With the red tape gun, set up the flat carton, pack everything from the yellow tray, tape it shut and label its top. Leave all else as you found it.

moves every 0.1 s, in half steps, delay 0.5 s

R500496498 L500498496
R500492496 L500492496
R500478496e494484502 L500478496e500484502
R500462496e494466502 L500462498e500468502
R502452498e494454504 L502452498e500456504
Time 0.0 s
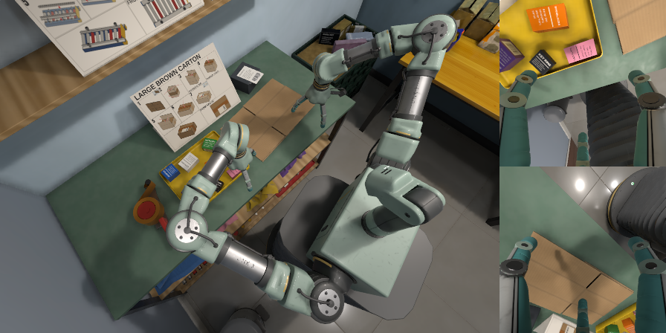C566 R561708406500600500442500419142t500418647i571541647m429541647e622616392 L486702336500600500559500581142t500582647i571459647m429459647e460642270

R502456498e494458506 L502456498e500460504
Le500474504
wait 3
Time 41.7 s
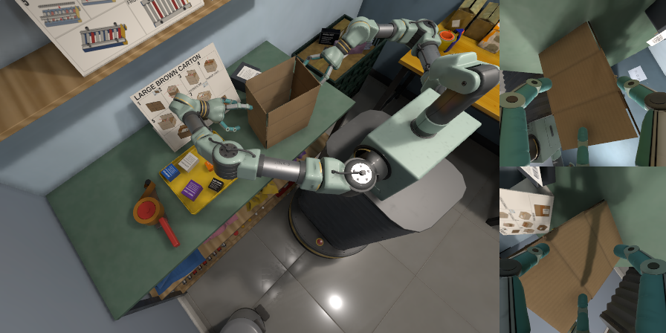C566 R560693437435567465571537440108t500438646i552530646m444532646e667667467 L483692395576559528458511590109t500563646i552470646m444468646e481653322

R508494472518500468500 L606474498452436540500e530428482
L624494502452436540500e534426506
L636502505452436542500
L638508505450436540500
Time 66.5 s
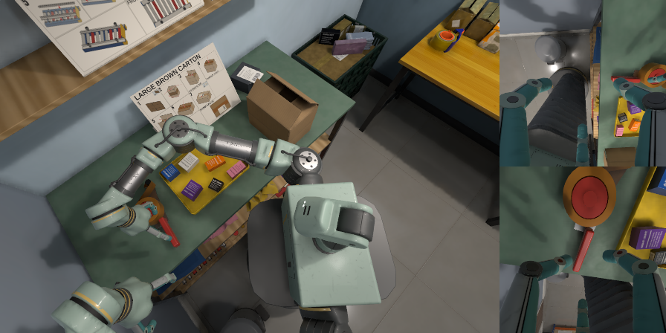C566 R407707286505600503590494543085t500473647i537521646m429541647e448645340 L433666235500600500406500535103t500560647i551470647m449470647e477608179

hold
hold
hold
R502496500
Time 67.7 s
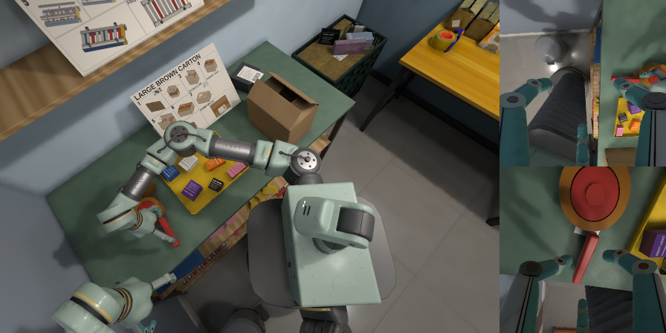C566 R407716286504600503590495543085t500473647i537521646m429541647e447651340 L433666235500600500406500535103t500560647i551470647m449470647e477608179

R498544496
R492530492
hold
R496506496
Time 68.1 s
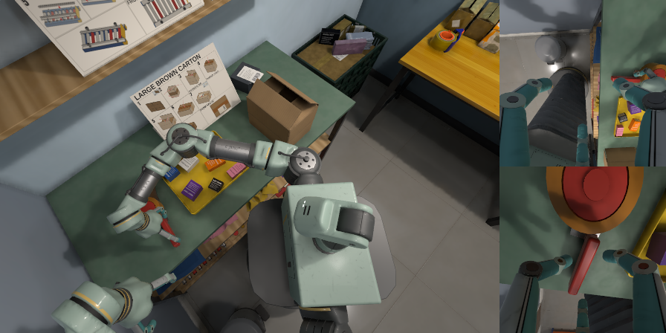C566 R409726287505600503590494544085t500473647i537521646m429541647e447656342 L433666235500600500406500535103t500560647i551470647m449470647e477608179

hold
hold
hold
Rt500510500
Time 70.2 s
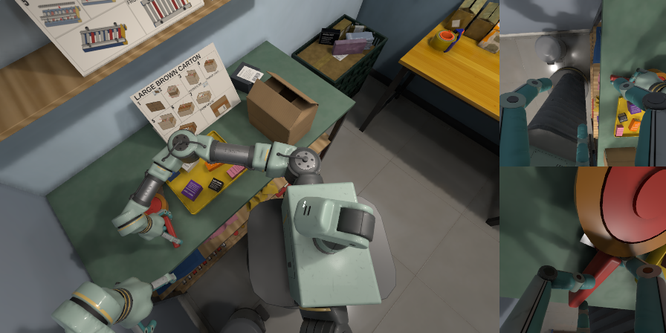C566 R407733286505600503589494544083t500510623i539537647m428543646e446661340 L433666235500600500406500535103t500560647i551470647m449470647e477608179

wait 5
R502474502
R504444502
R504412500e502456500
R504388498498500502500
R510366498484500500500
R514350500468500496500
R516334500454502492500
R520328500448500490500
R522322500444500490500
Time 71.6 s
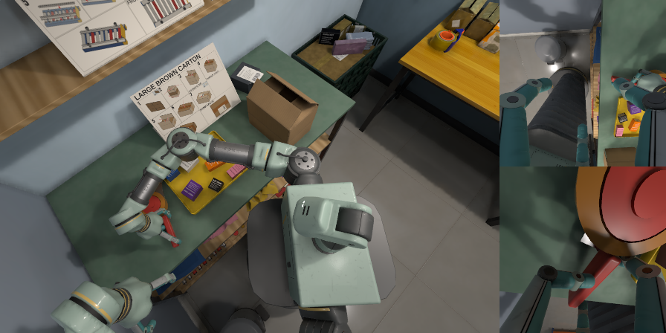C566 R407728286505600502590494544082t500510624i539537647m427542646e447658341 L433666235500600500406500535103t500560647i551470647m449470647e477608179

R522320498444500492500
R522320498442500492500
R522320498440500490500
R524322498434500488500
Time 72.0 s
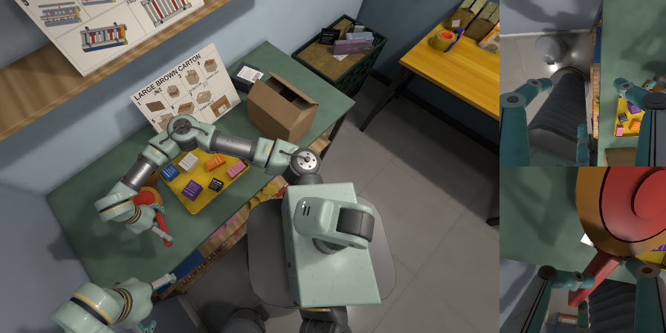C566 R409707285507599489590499544082t500510624i539537647m427542646e449650347 L433666235500600500406500535103t500560647i551470647m449470647e477608178

R522324498428500488500
R522326498424500486500
R522326498420500486500
R522326498420502486500
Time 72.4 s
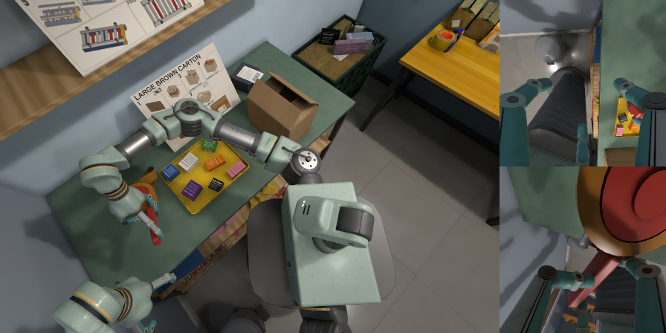C566 R411681284512591460590507543082t500510624i539538647m427542646e454644356 L433666235500600500406500535103t500560647i551470647m449470647e477608178

R524328496418502486500
R524328496418502486500
R522336496422500486500
R518378498442500490500
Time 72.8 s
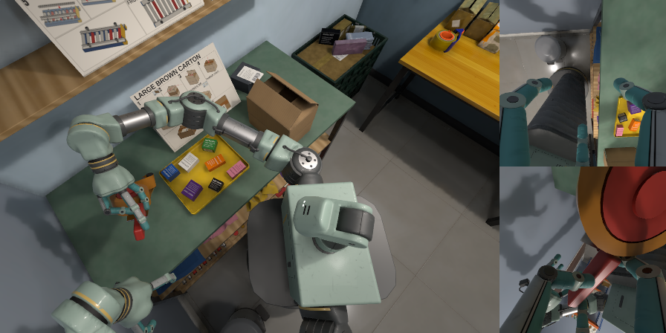C566 R415654283518569430591516539082t500510624i539538647m427542646e456643361 L433666235500600500406500535103t500560647i551470647m449470647e477608178

R512426498
hold
hold
hold
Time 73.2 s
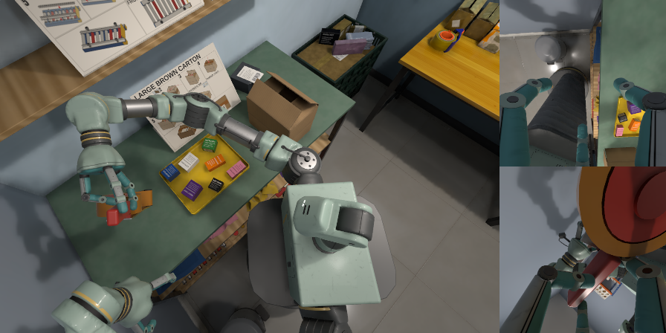C566 R418627282521532407593524529082t500510624i539538647m427541646e456648364 L433666235500600500406500535103t500560647i551470647m449470647e477608179

hold
hold
hold
R504496496
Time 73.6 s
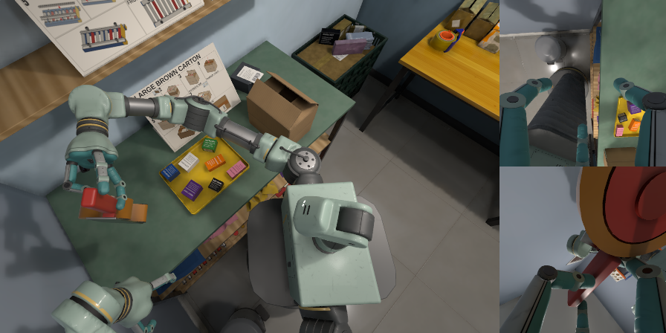C566 R419611282522507403594526523083t500510623i539538647m427541646e455651363 L433666235500600500406500535103t500560647i551470647m449470647e477608179

R506496494
hold
R506496496500500502500
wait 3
B499499496
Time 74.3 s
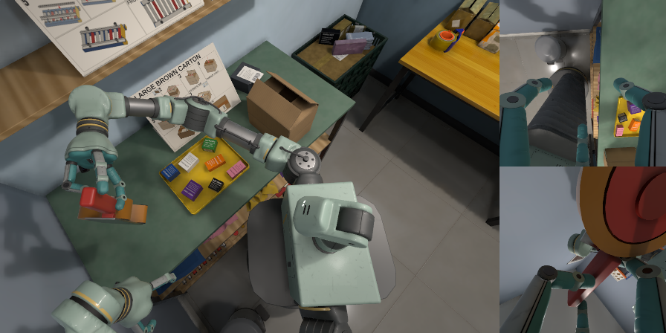C566 R419611281522506403594526523083t500510623i539538647m427541646e455651363 L433666235500600500406500535103t500560647i551470647m449470647e477608179

B495494485
B490488469
B484482453
B480478440
B477474431
B475472426
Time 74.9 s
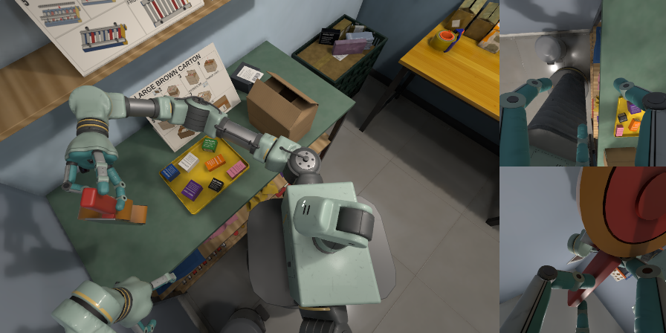C566 R419611281521506403594526522083t500510623i539538647m427541646e456652363 L433666235500600500406500535103t500560647i551470647m449470647e476608179

B475472426
B477475431
B480478440
B484482452
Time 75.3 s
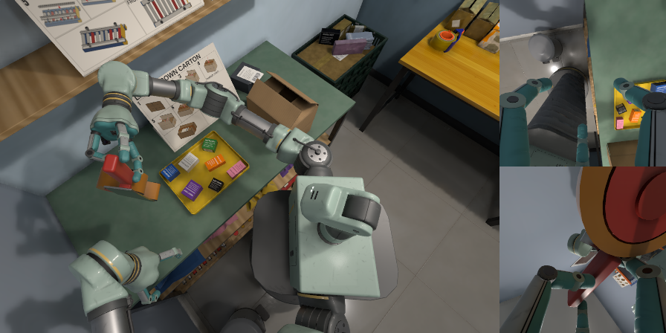C566 R427611303510506401596526511083t500510623i539538647m427541646e474652381 L435666255500600501411500546103t500560647i551470647m449470647e472608195

B489488468
B495494484
B498495489
B499490480
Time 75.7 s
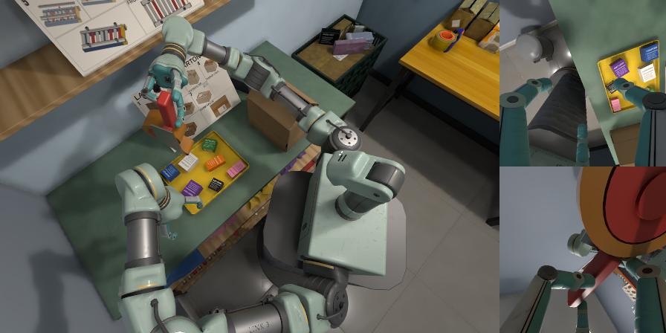C566 R448611340489506401596526491083t500510623i539538647m427541646e508651405 L446666291500600500423500563103t500560647i551470647m449470647e468608223

B497483463
B494475448
B492469436
B491465429
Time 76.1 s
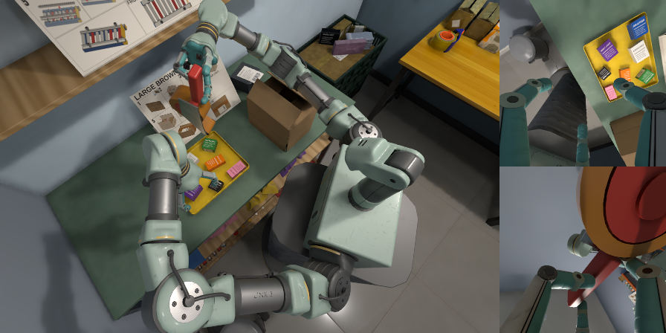C566 R461611355479506402595526481083t500510623i539538647m427541646e527651413 L454666307500600500429500571103t500560647i551470647m449470647e469608237

B491464426
B491465427
B492469433
B494473442
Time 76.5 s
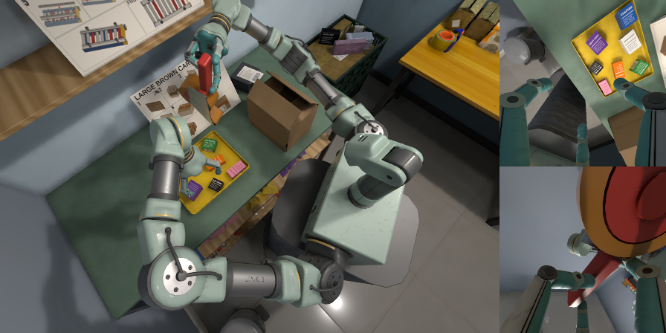C566 R468611368470507405593526473083t500510623i539538647m427541646e542652422 L458667321501600501436500577103t500560647i551470647m449470647e468608252

B495479456
B497486471
hold
hold
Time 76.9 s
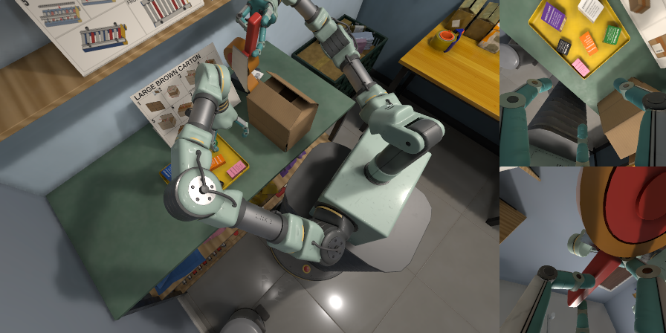C566 R499611401451506413585526454083t500510623i539538647m427541646e580651437 L478666357500600500453500588103t500560647i551470647m449470647e473608285

hold
hold
hold
hold
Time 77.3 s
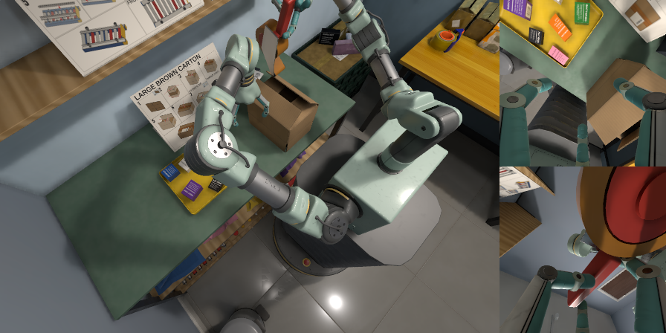C566 R520611417440506420578526443083t500510623i539538647m427541646e605651442 L494666376500600500466500594103t500560647i551470647m449470647e478608306

hold
hold
hold
hold
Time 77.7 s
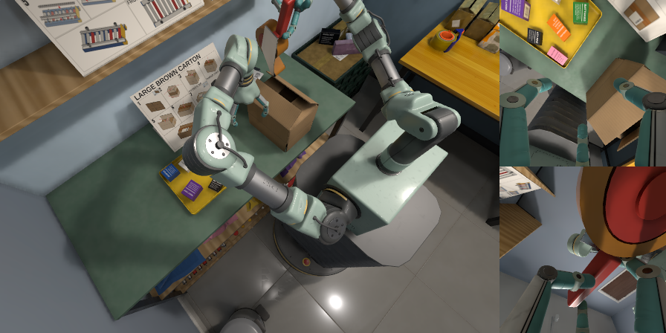C566 R519611416440507420578526443083t500510623i539538647m427541646e605651442 L493666376500600500466500594103t500560647i551470647m449470647e479608306

hold
hold
R498496500 L508498500
R476500522 L534500516500502500500
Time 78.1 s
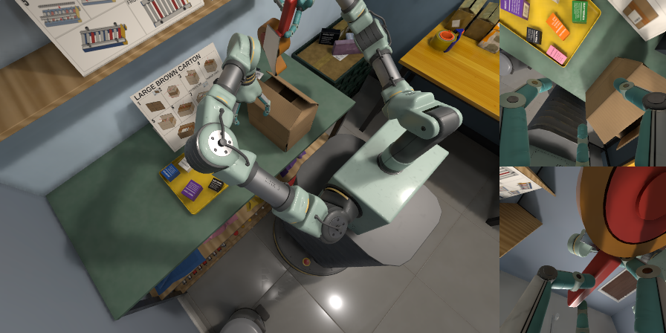C566 R521611417440506420578526443083t500510623i539538647m427541646e606652442 L494666376500600500466500594103t500560647i551470647m449470647e479608307

R450504548 L564500536500504500500
R432510564 L586502550500506500500
R434516564 L590502552500508500500
R442520554 L588502548
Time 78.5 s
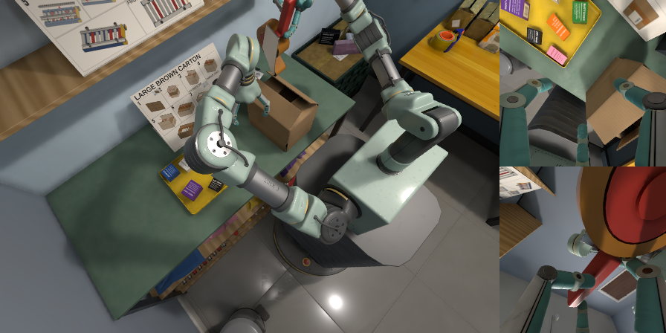C566 R520611416440506420578526443083t500510623i539538647m427541646e606652442 L494666376500600500466500594103t500560647i551470647m449470647e479608307

R452524546 L586502544500506500500
R460544536500500500500 L598502552502508500500
R468570528 L614504562502508500500
R474600522498500498500 L628504574500510500500
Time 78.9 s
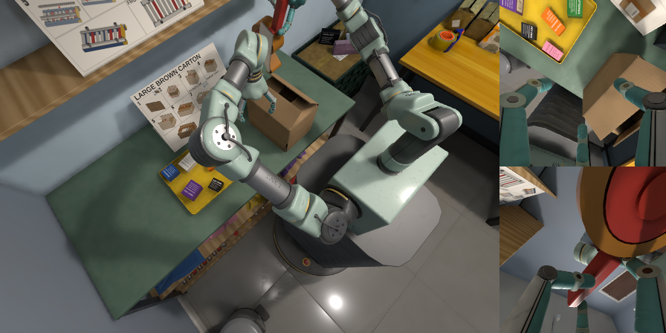C566 R514612422440506420578526443083t500510623i539538647m427541646e599648440 L501666380500600500467500594103t500560647i551470647m449470647e482608312

R482616518496500496500 L636506579500510500500
R486622516492500492500 L614522564500508500500
R488618512490500488500 L582542542
R488604506488500486500 L544560520
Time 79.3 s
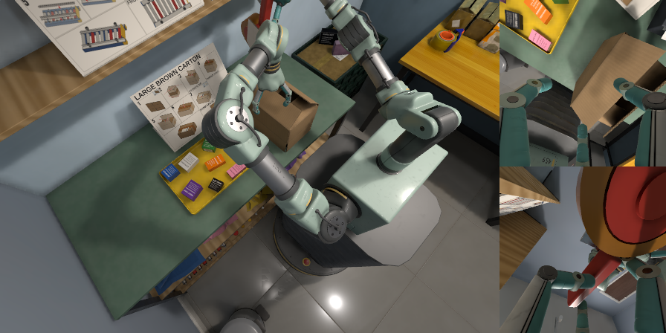C566 R505616431440506420578526443083t500510623i539538647m427541646e587642434 L514667388500600500471500596103t500560647i551470647m449470647e488607322

R488586498488500486500 L518566504502502498500
R492556492 L504562498
R500530492 L500556496
R506510492498500498500 L502546498
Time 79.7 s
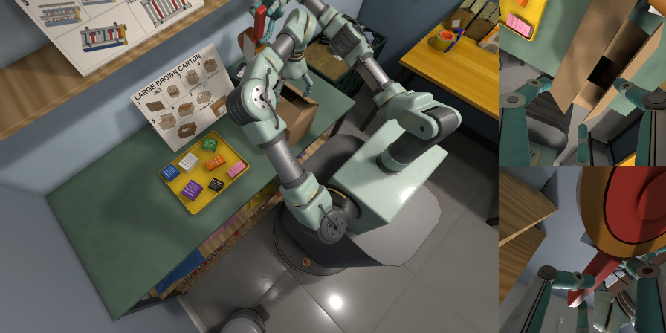C566 R501632436440505420579523443083t500510623i539538647m427541646e583649433 L533669400499600499476500597103t500560647i551470647m449470647e502608337

L502542496
L502540496
L500542496
L498542496
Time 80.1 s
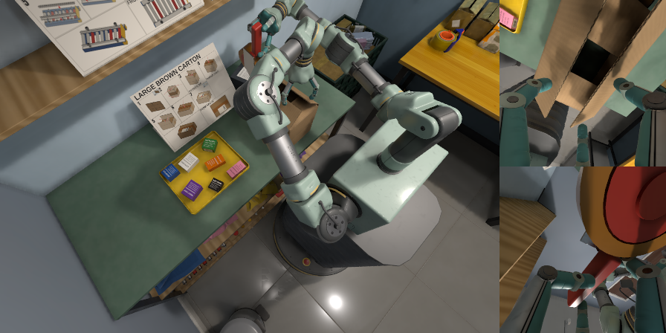C566 R499647438441504420580514442083t500510623i539538647m427541646e581657433 L539678403500600500477500597103t500560647i551470647m449470647e503613342

L498542496m501501500
L500534496
hold
hold
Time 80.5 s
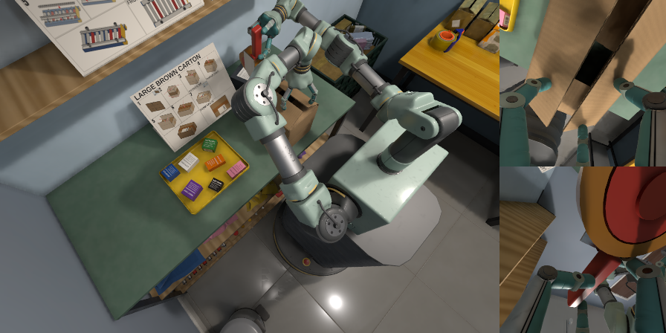C566 R499649438441504419580513442083t500510623i539538647m427541646e581658433 L539685403500600500477500597105t500560647i552470647m447470647e501617344

Lm498503500
L498510498
Li501499501m498503501
hold
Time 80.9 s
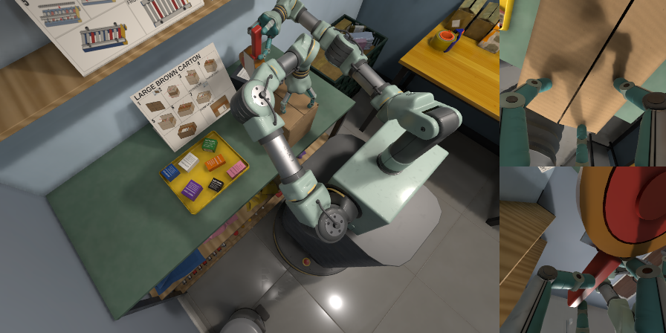C566 R499649438441504419580513442083t500510623i539538647m427541646e581658433 L539690403500600499477501597103t500560647i551471646m449468646e500620345

Li502498501m498504501
R504498492496500498500
R504502492484498494500 Lm497504501
R506506494470496490500
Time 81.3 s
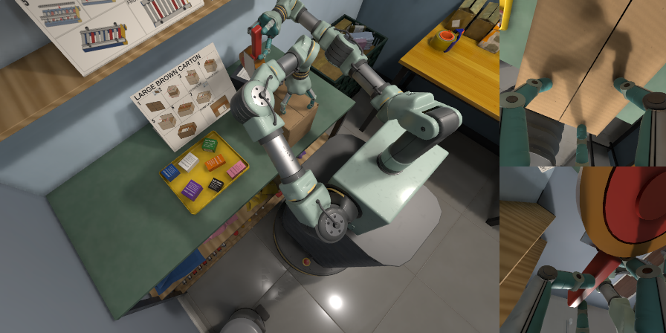C566 R499649438441504419580513442083t500510623i539538647m427541646e581658433 L539691403500600499477501597103t500560646i551471646m449469646e500620346

R506508494462494488500 Lm497504501
R508506492460494488500 Li503498500
R506502490470494490500i487475497m501478503
R506498490i486478497m499475503
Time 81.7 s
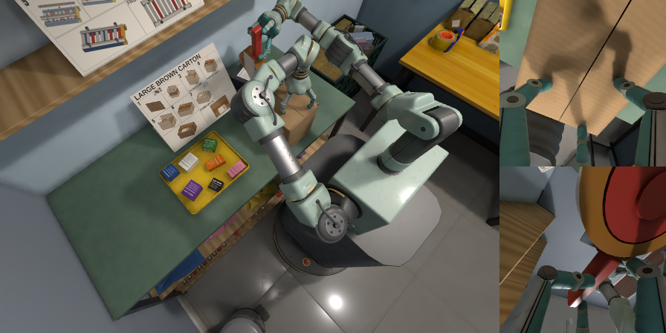C566 R499649438441504419580512442082t500510623i539538647m427542646e580658433 L539691403500600499478501597103t500560646i551470647m449469646e500620346

R506494490488498492500i486481497 Lm499505500
Rt500516480m497472503 Li504501500
Rm497473503
Rm496473503 Li504502501m500504500
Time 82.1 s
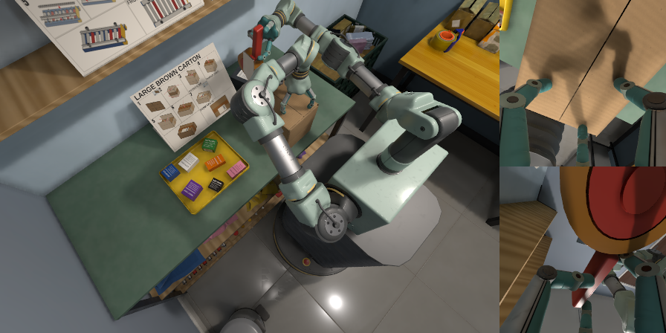C566 R500650439443493418582501443081t500509624i541532648m431550645e578660432 L539691403500600499477501597105t500560646i551469647m447469647e500620346

R504492490
R506486490490500490500 Li504502501
R506478488 Li504503501m501503501
R508470488488500490500
R508464488 Li505503501
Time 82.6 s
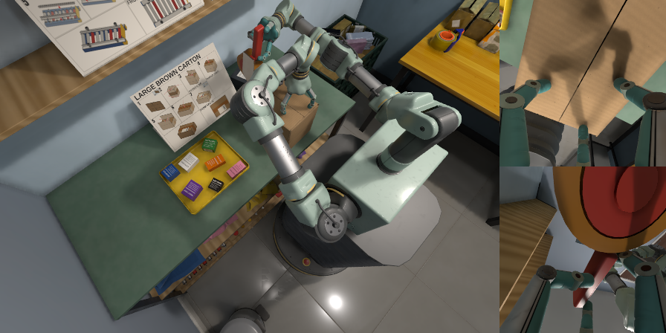C566 R500651438444491418583499444081t500509624i541531648m432551645e577661431 L539691403500600499477501597105t500560646i551468646m447470646e500620346

R508462486
R508462486 Li504503500m502503500
R508462486492498492500 Li504504500
R508464488492498494500
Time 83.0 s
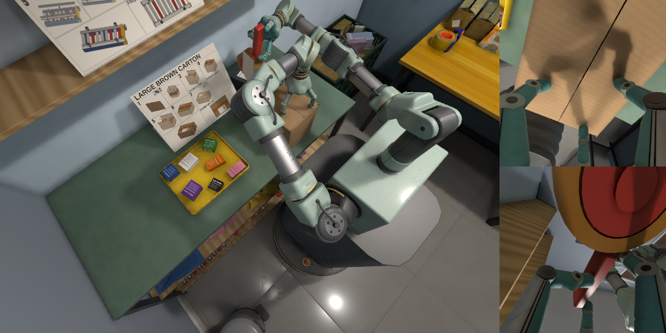C566 R500649438444491418583498444081t500509624i541531648m432552645e578661431 L539691403500600499477501597105t500560646i551469647m447471646e500620346

R508464488494498494500
R506466488496498496500 Lm503503501
R506464488498500498500
R504470490498500498500
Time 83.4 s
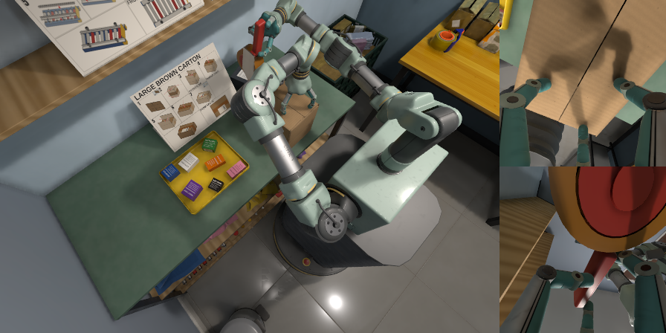C566 R501645438443491418582498443080t500509624i541530648m433553645e581661433 L539691403500600499477501597105t500560646i552469647m447470647e500620346

Lt500500501m503502501
R502490494i488477498m499479503
R502494494496500496500i493472498m502487502 Li501503501m503502501
Rm502488502
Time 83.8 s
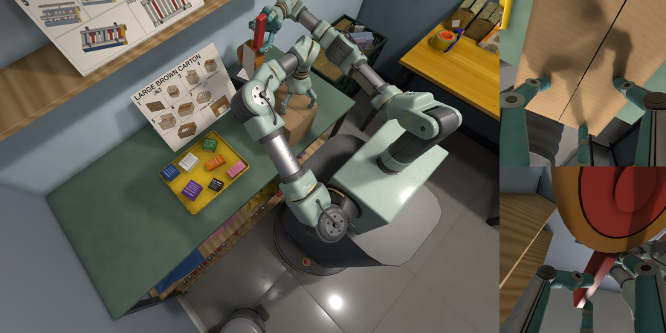C566 R501640437444491418583501444081t500509624i541531648m432551645e581658433 L539691403500600499477501597106t500560646i553470646m447470646e500620346

R502496492 Lt500500499
Ri494472499
Rm502486503 Li500504500m504502500
hold
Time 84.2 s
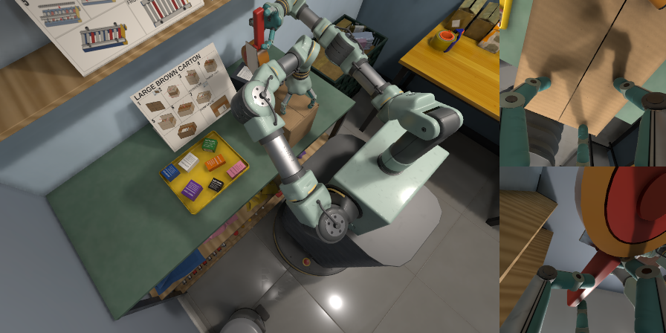C566 R502637437444491418583500444081t500510623i536538647m427541646e580656432 L539691403500600500477500597105t500560647i554470647m447470647e500620346

R504498492502500502500
R508498488504498504500 Li499504501
R512500484504498506500 L496508498
R514500482506498506500 Lt500500501i498504501
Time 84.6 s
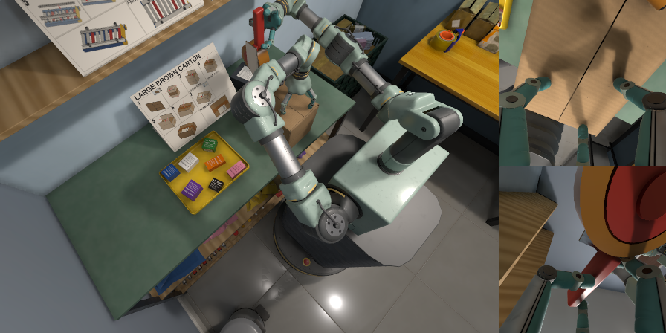C566 R501637437444491418583498444081t500510623i537538647m428542646e580656432 L539691403500600499477501597105t500560646i554470647m447470647e500620346

R516502482506498506500 Lm505501501
R516500482506498506500
R516500482506498506500 Li497504501
R514500480506498506500 Lt500501500
R514500482504498506500
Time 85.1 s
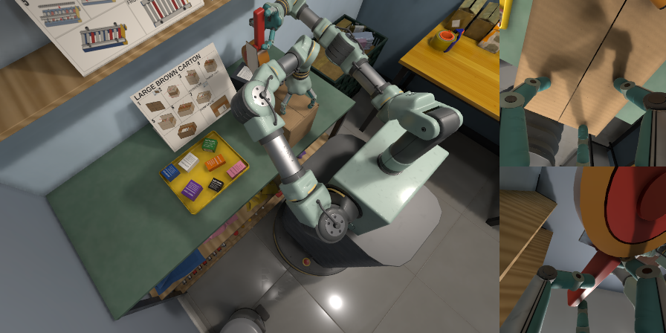C566 R502637436445491417583500444081t500510623i537538647m428542646e581656433 L539691403500600499477501597106t500560646i554470646m447470646e500620346

Li496504501
hold
hold
R500500494502500500500 Lm506501501
